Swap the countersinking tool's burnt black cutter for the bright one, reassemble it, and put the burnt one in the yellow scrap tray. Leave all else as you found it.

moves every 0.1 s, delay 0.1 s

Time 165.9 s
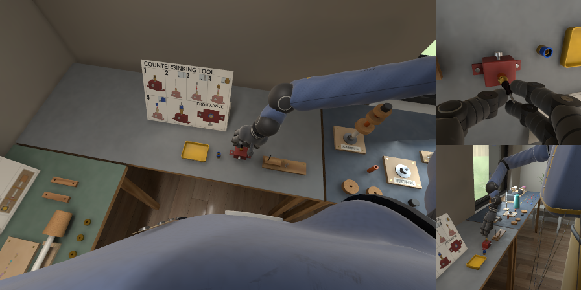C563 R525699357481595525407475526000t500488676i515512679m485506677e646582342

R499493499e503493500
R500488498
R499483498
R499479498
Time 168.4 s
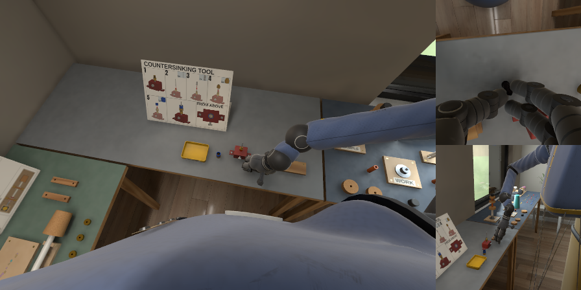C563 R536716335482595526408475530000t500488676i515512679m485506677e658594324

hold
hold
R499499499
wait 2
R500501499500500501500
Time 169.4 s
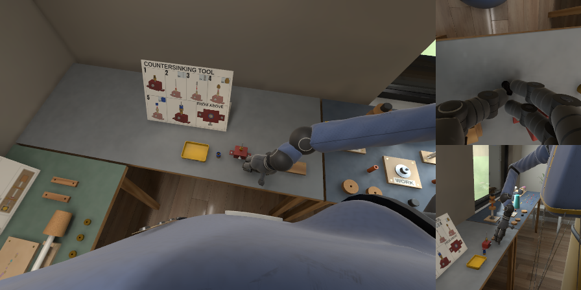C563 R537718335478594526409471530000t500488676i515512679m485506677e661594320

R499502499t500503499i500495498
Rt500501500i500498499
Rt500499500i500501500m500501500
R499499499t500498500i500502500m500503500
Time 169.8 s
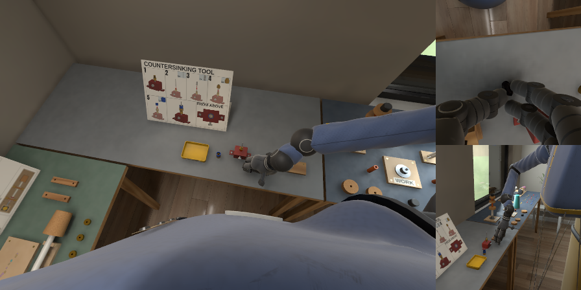C563 R537718335478594526409471530000t500488677i515513679m485506677e661594320

Rt500496500i500503500m500504500
Rt500495500i500504500m500505500
Rt500493500i500506500m500509501
Rt500495500i500504499m500509501
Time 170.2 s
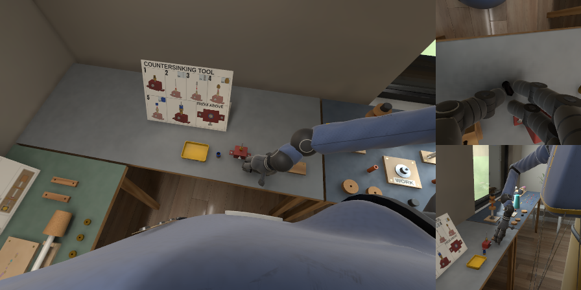C563 R537718335478594526409471530009t500482677i515517679m485512677e661594320

Rm500507501
hold
hold
hold
R499491499e503492501
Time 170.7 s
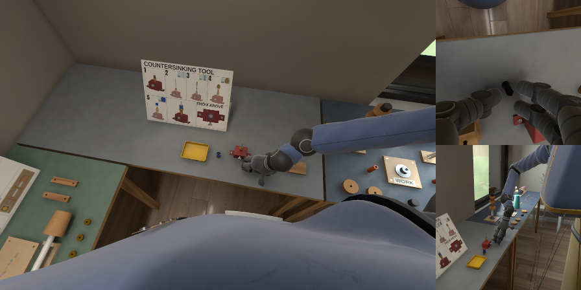C563 R537718335478594526409471530016t500480677i515519678m485518678e661594320

R499482499500501500500e504488502
R500469499500504500500e503484504
R501459499500507499500e503481508
R504451500500512499500e500476513
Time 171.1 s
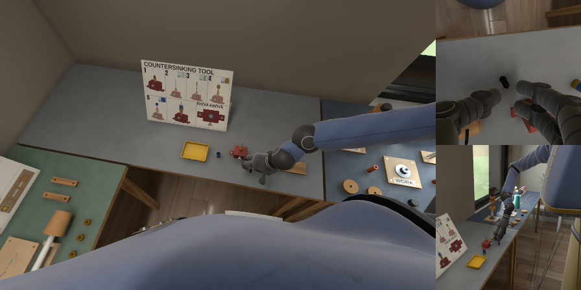C563 R537709335479594527411470534017t500480677i515519678m485518678e662588322

R508450500499516499500e496473519
R515455501499518498500e495472520
R521461501499518498500e496472514
R528471502499519498500e503474504
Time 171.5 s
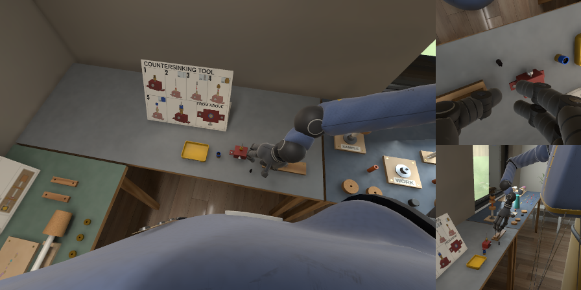C563 R542690335485594530420470553017t500480677i515519678m485519678e661577328

R535481502499519497500e512478495
R542491504499518497500e522481479
R546498504500518498500e528484465
R545506504500519498500e527489465
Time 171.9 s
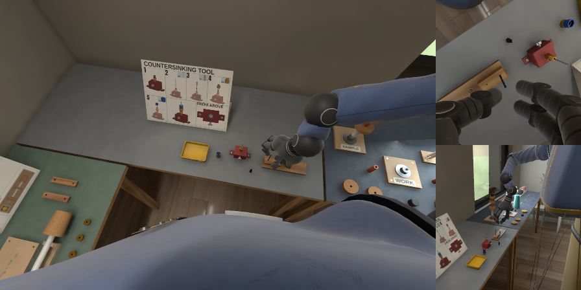C563 R559683337495595532437473572017t500480677i515519678m485519678e669569320

R540513503500519498500e520495471
R531524503499518498500e512504481
R523533502499518498500e504512492
R514539500500516498500e496517502
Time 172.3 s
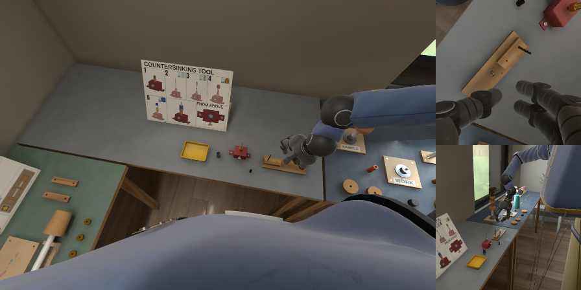C563 R575691339505595531458474587017t500480677i515519678m485519678e672571314

R507538499501514499500
R502530498500509499500
R500519498
R499508499
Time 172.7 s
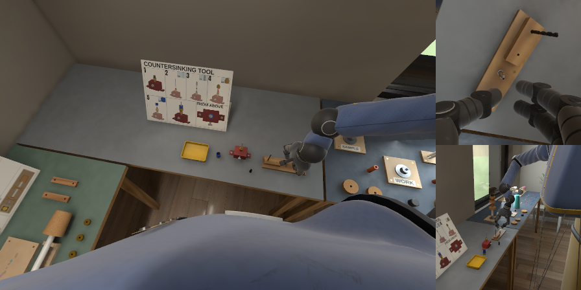C563 R578706339512595529473475593017t500480677i515519678m485519678e669578316

R499501498501500500500
hold
hold
hold
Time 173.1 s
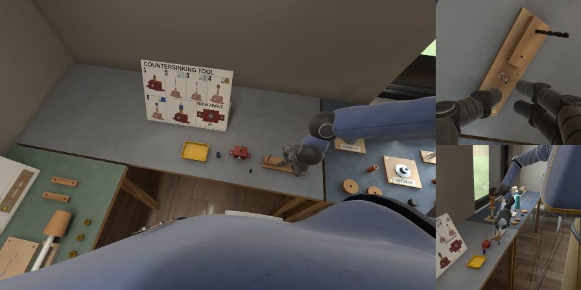C563 R578708339512595530473474593017t500480677i515519678m485519678e669578316

R498505499t500502500i500499500
R498512499t500504498i500497499m500498499
R498515499t500501500i500499500m500499500
R498513499t500503499i500498499m500498499
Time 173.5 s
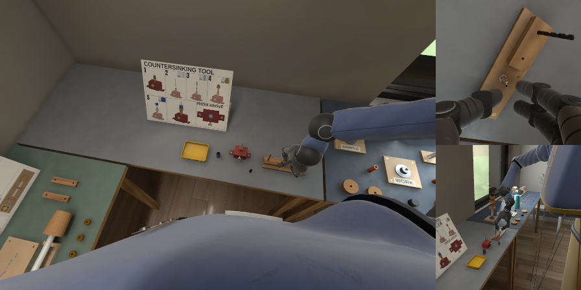C563 R578712339512595529473475593013t500482676i515518678m485518677e669581316

R498507500m500498500
Rt500499501i500500501m500500501
Rt500500501i500499500m500500501
Rt500498501i500500501m500501501
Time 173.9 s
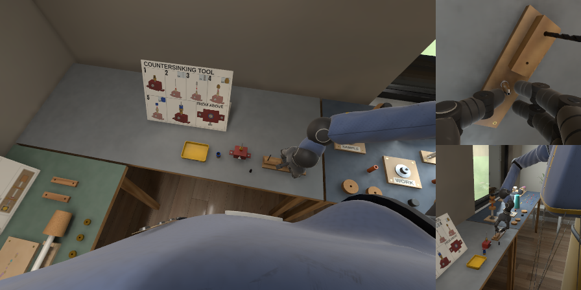C563 R578715340512595529473474593012t500482676i515517678m485517678e668582315

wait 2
Rt500505500i500495500m500495500
hold
Rt500505500i500494500m500494500
Rt500505500i500495500m500494500
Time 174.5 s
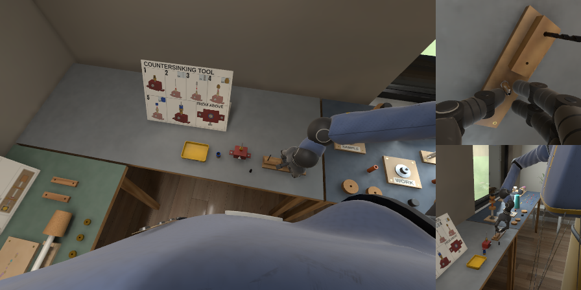C563 R578715339512595529473474593005t500486677i515513678m485514678e668582315

Rt500501500i500499500m500494500
Rt500502499i500498499m500499499
R499499499t500504498i500496498m500499499
Rm500500499
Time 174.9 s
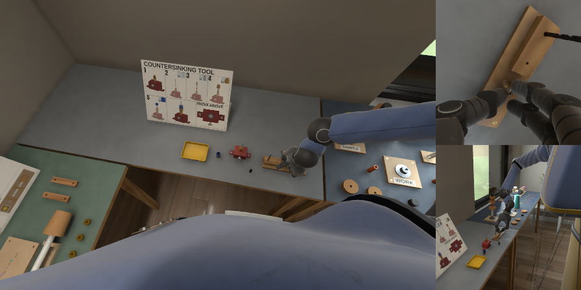C563 R578715339512595529473474593001t500487677i515513679m485509678e669582315

Rt500505498i500495498m500498499
hold
Rt500504499
hold
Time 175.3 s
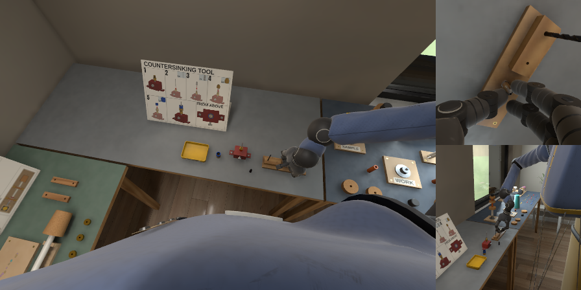C563 R578715339512595529473474593000t500488676i515512678m485507677e669582315

hold
R499493499e502493500
R499486499
R498477499
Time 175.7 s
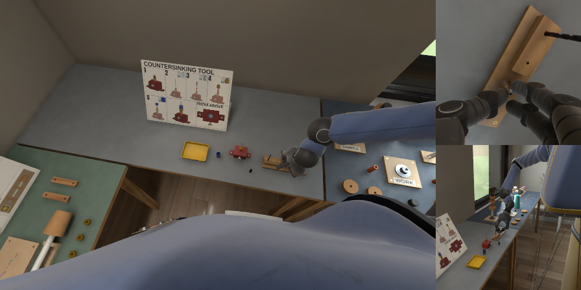C563 R578713339512595530473474593000t500488677i515512678m485507677e669580316

R498470499500499500500
R497461500500494500500
R495455501500489500500
R492456502501485500500e513474486
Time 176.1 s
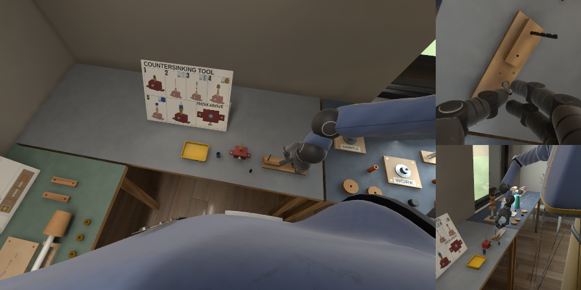C563 R577700339509595530468474591000t500488677i515512678m485507677e672573313

R487461504501483500500e512479487
R481468506501482500500e508486491
R476475508501481501500e504489495
R470483510501482501500e499495503
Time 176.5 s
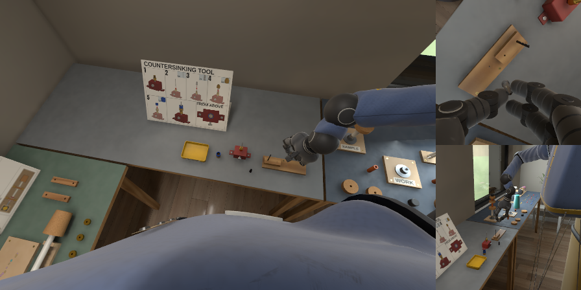C563 R571684342501594533446472580000t500488677i515512678m485507677e674566312

R465489511501482501500e493501509
R459493512501482501500e487504517
R455497513501482501500e483507523
R453498514501482501500e481508525
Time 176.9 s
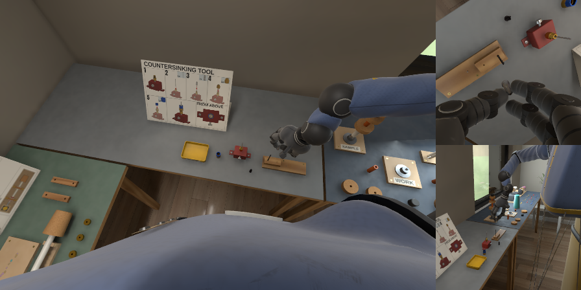C563 R556681347491594533427471562000t500488677i515512678m485507677e667568323

R452499515501482501500e479507526
R451499515501484501500
R451500514501485501500
R460502511501485501500
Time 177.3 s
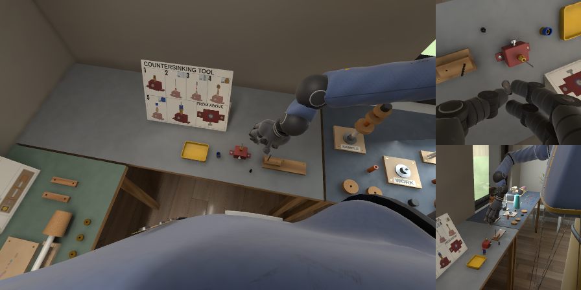C563 R536681354482593531414470542000t500488677i515512678m485507677e655571337

R472503508501486501500
R485503503501490501500
R494503500501494501500
R499501499501497501500
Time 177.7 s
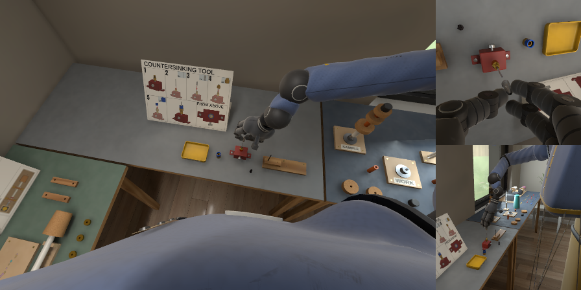C563 R526683357476593528409469526000t500488677i515512678m485507677e652574339

hold
hold
hold
R498500499
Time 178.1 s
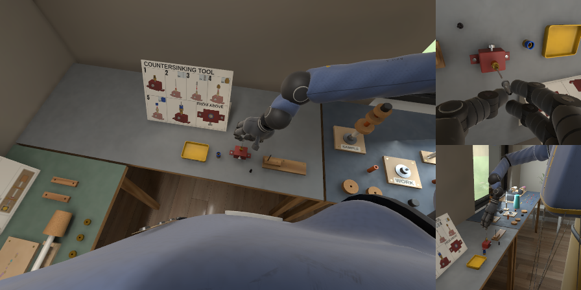C563 R526683357475593528408468524000t500488677i515512678m485507677e653574338

R498502499500500499500
R499504499e497498502
R499504499499500498500e497498504
R499504498
